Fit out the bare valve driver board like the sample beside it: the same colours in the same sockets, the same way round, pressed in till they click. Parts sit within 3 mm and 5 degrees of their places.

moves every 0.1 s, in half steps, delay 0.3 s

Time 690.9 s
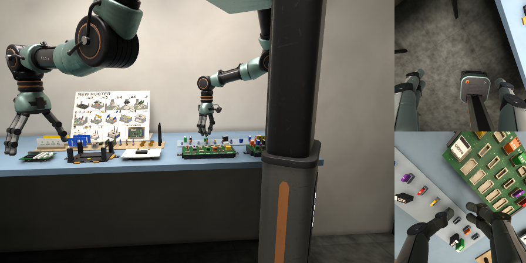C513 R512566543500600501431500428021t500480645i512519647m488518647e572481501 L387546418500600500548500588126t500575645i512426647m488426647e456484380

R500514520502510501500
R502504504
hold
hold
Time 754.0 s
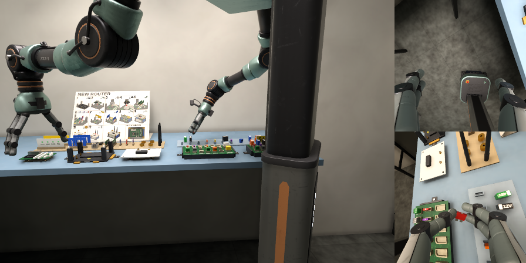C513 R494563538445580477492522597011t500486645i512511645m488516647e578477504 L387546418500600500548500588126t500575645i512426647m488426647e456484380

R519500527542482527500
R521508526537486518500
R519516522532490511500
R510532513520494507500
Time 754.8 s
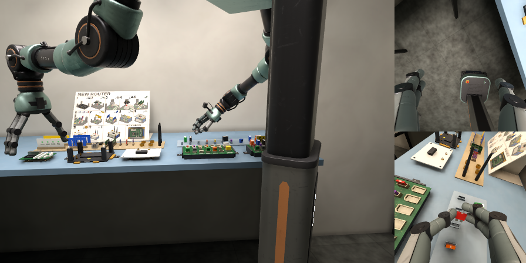C513 R500568547426567494469473591011t500486645i512511645m488516647e578479501 L387546418500600500548500588126t500575645i512426647m488426647e456484380

hold
hold
hold
hold
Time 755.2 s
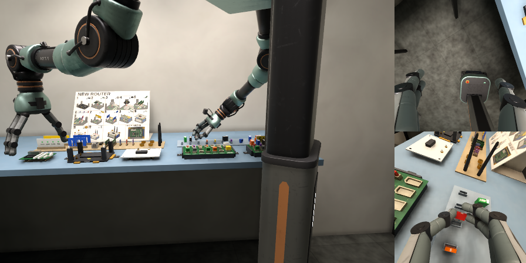C513 R499573547425566495470473591011t500486645i512511645m488516647e575480501 L387546418500600500548500588126t500575645i512426647m488426647e456484380

hold
hold
hold
hold
R502500497503500500500
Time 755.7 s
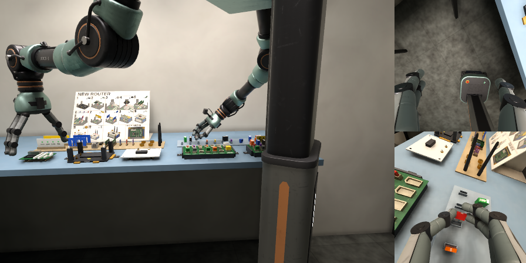C513 R499573548426567495469473591011t500486645i512511645m488516647e575480501 L387546418500600500548500588126t500575645i512426647m488426647e456484380

R504502495504500501500
R503504492504500501500
R502504494504500501500
R502506497
R502508497
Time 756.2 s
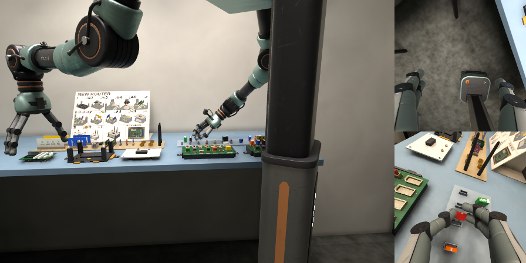C513 R500574547425566496469471591011t500486645i512511645m488516647e575480500 L387546418500600500548500588126t500575645i512426647m488426647e456484380

R500508497
R500506497
R501504498
R504502498i500499500m500492498
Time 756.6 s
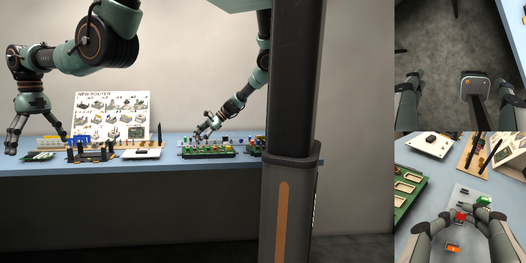C513 R500575547425566497470470590011t500486645i512511645m488516647e573481500 L387546418500600500548500588126t500575645i512426647m488426647e456484380

R506500499
R508500499
R508500499
R507500498
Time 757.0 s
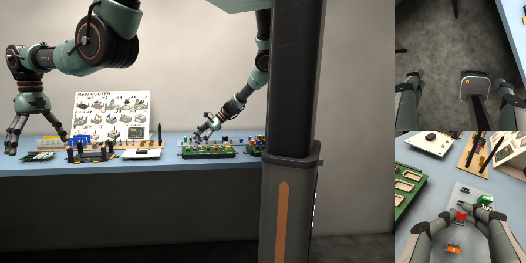C513 R500576547425566497470470590010t500486645i512510645m488515647e573481500 L387546418500600500548500588126t500575645i512426647m488426647e456484380

R507502498
R507502498m500492497
R504500498m500493497
R506500499t500504499i500501500
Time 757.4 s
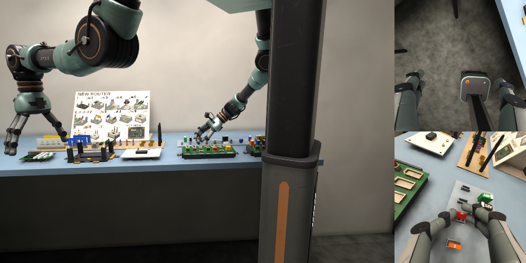C513 R502577547425566497470470590010t500486645i512510645m488515647e573481500 L387546418500600500548500588126t500575645i512426647m488426647e456484380

R507500498
R507500498
R504500498t500505498i500499500m500491497
R501500498
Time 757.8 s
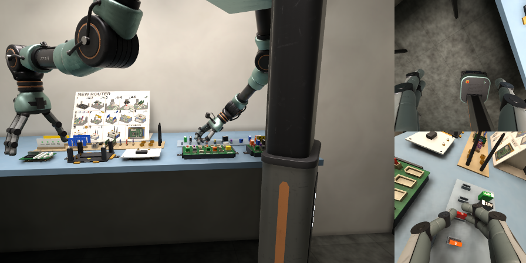C513 R502577547425566497469470590011t500486645i512510645m488516647e572481500 L387546418500600500548500588126t500575645i512426647m488426647e456484380

hold
hold
hold
Rt500502500m500496499
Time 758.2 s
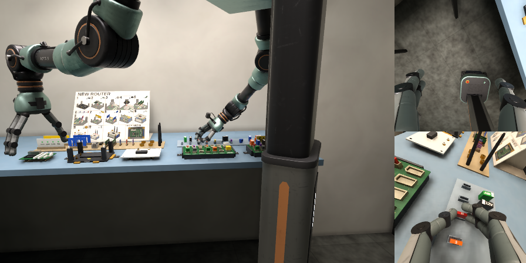C513 R503577547425566497469470590010t500486645i512510645m488516647e572481500 L387546418500600500548500588126t500575645i512426647m488426647e456484380

Rt500499500m500499500
R501498498t500498500i500502500m500501500
Rt500497500i500504500m500503500
Rt500496500i500505500m500504500
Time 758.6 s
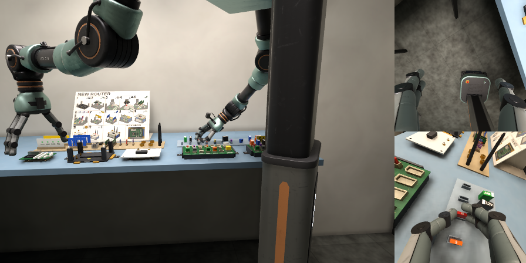C513 R503577547425566497469470590010t500486645i512510645m488517647e572481500 L387546418500600500548500588126t500575645i512426647m488426647e456484380

Rt500494500i500507501m500505500
Rt500494500i500507501m500503499
Rt500496500i500506501m500501499
Ri500504501
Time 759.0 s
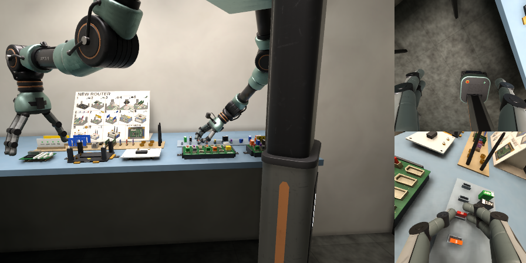C513 R503578547425566497470470590019t500482645i512514645m488520647e573481500 L387546418500600500548500588126t500575645i512426647m488426647e456484380

hold
hold
Ri500501500
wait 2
R502494497
R507490498
R511484498
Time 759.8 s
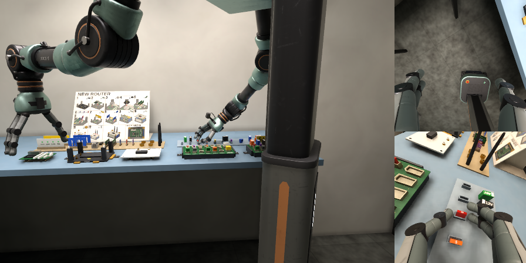C513 R503577547425566497470470590026t500478645i512520646m488521646e573481500 L387546418500600500548500588126t500575645i512426647m488426647e456484380

R516480499
R517478498
R517480498
R511482498502500497500
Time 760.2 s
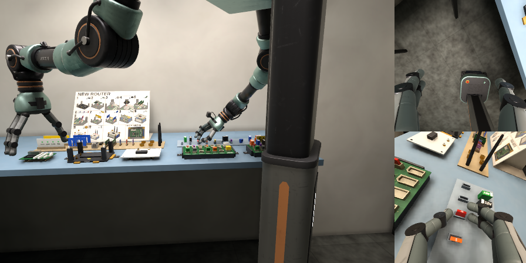C513 R504575547425566497470470590026t500478645i512521646m488521646e576480500 L387546418500600500548500588126t500575645i512426647m488426647e456484380

R503480500503496492500
R497478500505492484500t500505500i500496500m500495500
R494482501507490475500
R494486501507486470500i500496500
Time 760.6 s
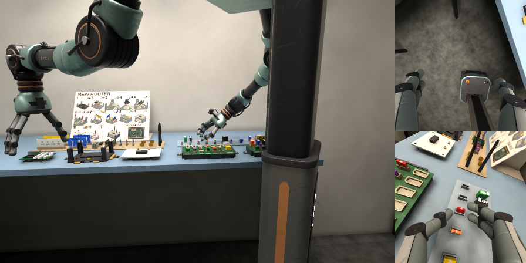C513 R507572547427568497469470590026t500478645i512521646m488521646e582477501 L387546418500600500548500588126t500575645i512426647m488426647e456484380

R492488501510484467500t500505500i500495500m500495500
R490492503511484466500t500502500i500499500m500499500
R492496504511486466500t500505498i500496499m500496499
R492498504511486463500t500501500i500499500m500499500
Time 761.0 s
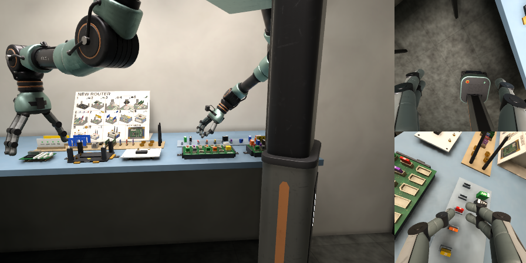C513 R506569548440580495456473585018t500482645i512517646m488517646e583475503 L387546418500600500548500588126t500575645i512426647m488426647e456483380

R492500504511484463500t500505499i500496499m500496499
R493504502511484466500t500500501i500500501m500499500
R494506501510486467500t500504499i500497499m500496499
R494508501509488472500t500498501i500501501m500501501
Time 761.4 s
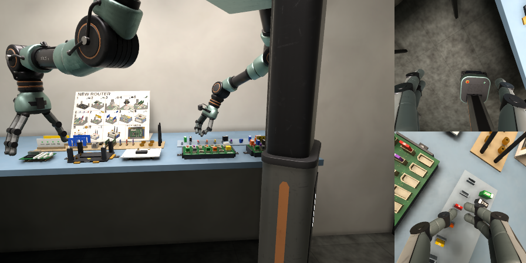C513 R504569549463593496441480578011t500486645i512514646m488514646e577478504 L387546418500600500548500588126t500575645i512426647m488426647e456484380

R494506501506490479500
R498504499504494485500t500497501
hold
R501500498
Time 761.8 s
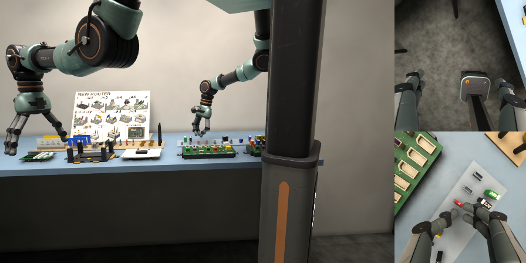C513 R503571550484599500430489571008t500488645i512513646m488512646e568482502 L387546418500600500548500588126t500575645i512426647m488426647e456484380

hold
hold
hold
hold
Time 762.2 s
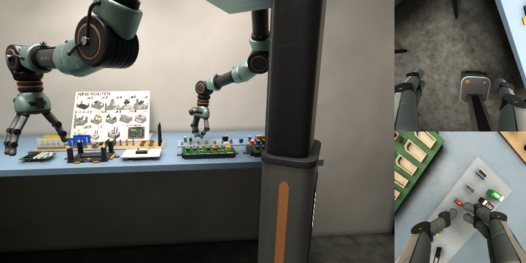C513 R503572550488599501429491569011t500486645i512514647m488513647e566483502 L387546418500600500548500588126t500575645i512426647m488426647e456484380

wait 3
R498498496501500488500
R494498495502498474500
R489502494503498467500
R489506494503500467500
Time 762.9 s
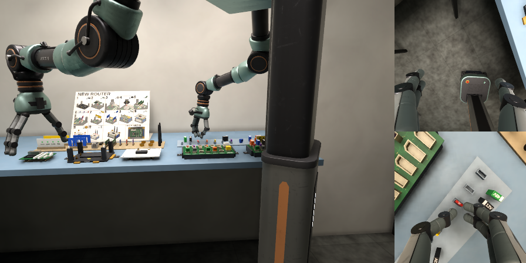C513 R503572550489599501428492569011t500486645i512514647m488513647e564483501 L387546418500600500548500588126t500575645i512426647m488426647e456484380

R492510494502500474500
R496512495503500482500
R502514497502500491500
R503514500t500504500i500495500m500495500
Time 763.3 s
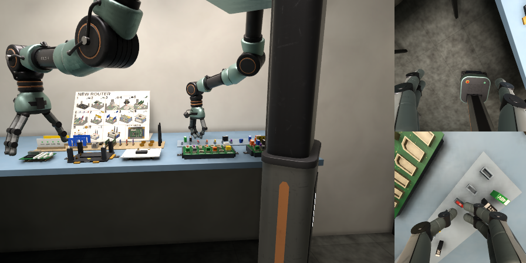C513 R501573549511599502428507569011t500485645i512514647m488513647e550486499 L386546418500600500548500588126t500575645i512426647m488426647e456484380

R501510498t500505500
R500506497t500505500i500494500m500494500
Rt500505500i500494500m500494500
R501500498t500505500i500495500m500495500
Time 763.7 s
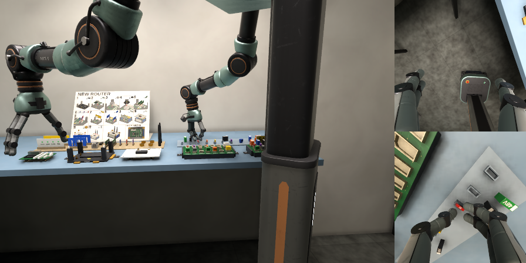C513 R502576549517599503428510569008t500487645i512512647m488512647e546486499 L387546418500600500548500588126t500575645i512426647m488426647e457484380

Rt500503499i500498499m500498499
Rt500505497i500497498m500497498
Ri500496497
Rt500509497i500493497m500495498
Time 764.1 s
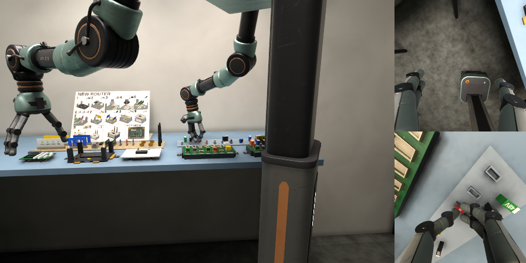C513 R501577549517599503428510569000t500490646i512507648m488507647e546486499 L387546418500600500548500588126t500575645i512426647m488426647e456484380

Rt500509497i500493498m500495499
R500494500t500510496i500492497m500495498
R500486500t500510496m500496498
R501472498i500491496
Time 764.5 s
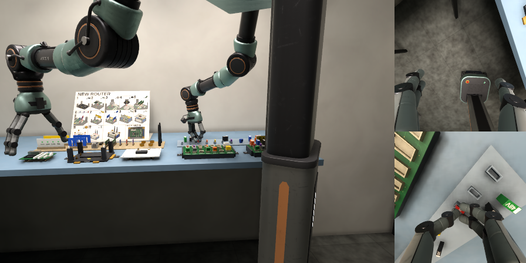C513 R502577549517599503428510569000t500491645i512507646m488503645e546486499 L387546418500600500548500588126t500575645i512426647m488426647e456484380

R502458497t500505498i500493498m500499500
R508444486500500503500t500504498i500494497
R516438469501498506500
R535456434500496513500i500493497
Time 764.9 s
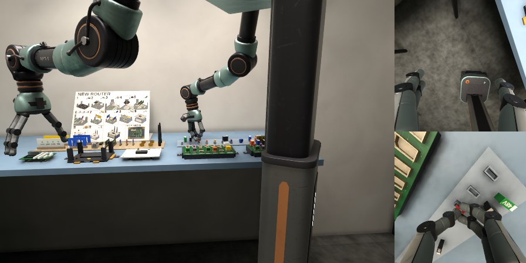C513 R501573549516599503428510569000t500493645i512507647m488502645e549486499 L386546418500600500548500588126t500575645i512426647m488426647e456484380

R551482400500496520500t500506497m500498499
R561498380502494524500t500507497i500492497m500497499
R562502376502494527500t500508496i500491496m500496498
R557510382502494524500t500509496i500490496
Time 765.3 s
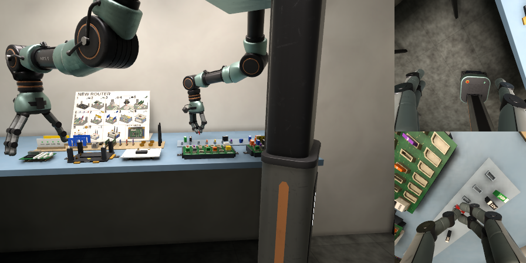C513 R506564540510599504426505568000t500493645i512507647m488502646e569485494 L386546418500600500548500588126t500575645i512426647m488426647e457484380

R544516405500496520500t500510496m500495498
R529522439500498513500t500508496i500491496m500497498
R512522471t500505498i500493497m500499499
R504516491t500504499i500494498m500501500
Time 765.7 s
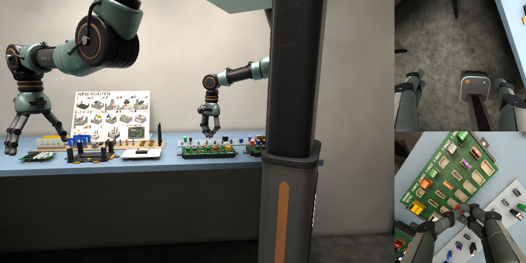C513 R517565516492600506424491564000t500493645i512507647m488501645e592479480 L387546418500600500548500588126t500575645i512426647m488426647e456483380

hold
Rm500499500
Rt500504498
hold
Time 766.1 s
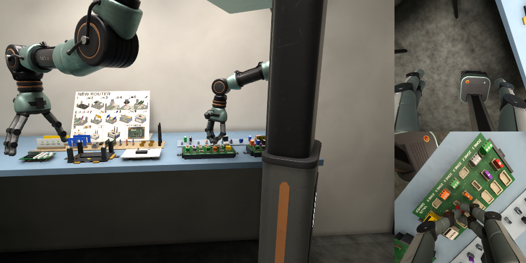C513 R520569510488599506424487564000t500493646i512507647m488502645e593479476 L386546418500600500548500588126t500575645i512426647m488426647e456483380

hold
hold
hold
hold
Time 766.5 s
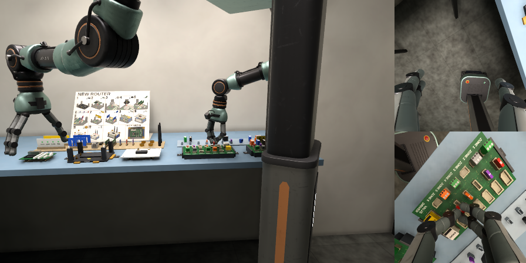C513 R520569510488599505424488564000t500493646i512507647m488502645e593479476 L387546418500600500548500588126t500575645i512426647m488426647e456483380

R501500498495498504500
R503500500491496506500
R503502502490498507500
R502502501491498506500
R503504500
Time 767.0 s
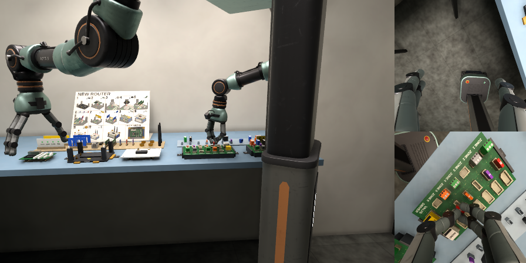C513 R520569510487599503424488564000t500493646i512507647m488502645e594478479 L387546418500600500548500588126t500575645i512426647m488426647e456483380

R501504498
R500502497
R500502497
hold
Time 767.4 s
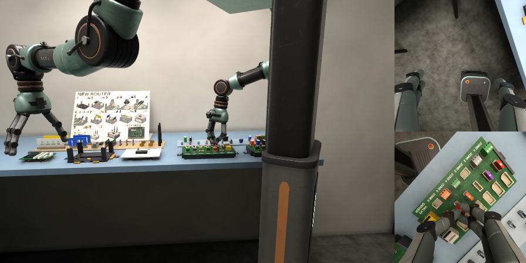C513 R520570510484599498423489563000t500493646i512507647m488502645e594477481 L387546418500600500548500588126t500575645i512426647m488426647e456483380

R501502498
hold
Ri500493497
Rt500506498i500492497m500498499
